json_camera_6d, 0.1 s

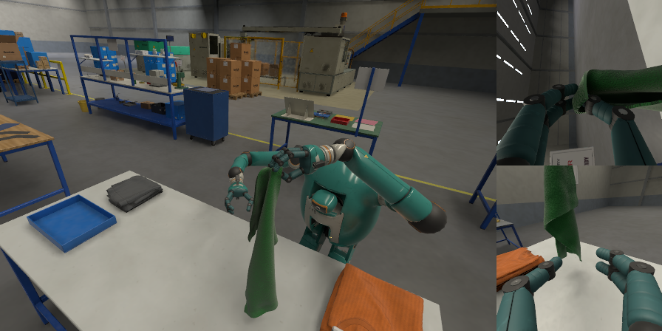R -34 181 986, 12 60 -79, -99 2 -14, 50, tips 0 -34 145, 12 33 147, -12 33 147. L 74 11 649, -92 25 -30, 8 87 49, 0, tips 0 4 141, 12 -9 145, -12 -7 145. Base. Camera 909, 5 -89 -45
{"right": {"position": [-0.034, 0.181, 0.986], "rotation": [0.067, -0.801, -0.594, -0.990, 0.020, -0.138], "gripper": 0.050, "thumb": [0.000, -0.034, 0.145], "index": [0.012, 0.033, 0.147], "middle": [-0.012, 0.033, 0.147]}, "left": {"position": [0.074, 0.011, 0.649], "rotation": [-0.382, -0.430, 0.818, 0.075, 0.868, 0.492], "gripper": 0.000, "thumb": [0.000, 0.004, 0.141], "index": [0.012, -0.009, 0.145], "middle": [-0.012, -0.007, 0.145]}, "base": [0.000, 0.000, 0.000]}

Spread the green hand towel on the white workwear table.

{"right": {"position": [-0.032, 0.179, 0.986], "rotation": [0.068, -0.813, -0.578, -0.984, 0.043, -0.175], "gripper": 0.050, "thumb": [0.000, -0.034, 0.145], "index": [0.012, 0.032, 0.147], "middle": [-0.012, 0.032, 0.146]}, "left": {"position": [0.081, 0.009, 0.655], "rotation": [-0.308, -0.441, 0.843, 0.077, 0.872, 0.484], "gripper": 0.000, "thumb": [0.000, -0.016, 0.128], "index": [0.012, 0.009, 0.135], "middle": [-0.012, 0.010, 0.135]}, "base": [0.000, 0.000, 0.000]}
